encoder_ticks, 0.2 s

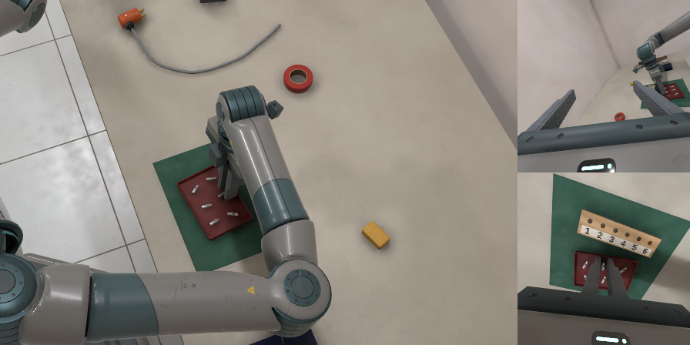R joints 74 28 -81 109 -96 97 80, 516 -91 24, -13 -1 -99, -1 -100 1, 14. L joints 41 31 13 93 -75 90 -58, 656 296 320, 33 -94 -7, -91 -30 -29, 128. Torso joints 646. Camera 168 -772 1514, 25 40 -88, 86 -51 1
2892,2370,1123,3284,960,3152,2958,14,2514,2400,2191,3104,1190,3068,1387,128,646

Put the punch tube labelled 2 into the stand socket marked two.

2888,2370,1121,3282,955,3149,2956,14,2514,2400,2191,3105,1190,3068,1387,128,646
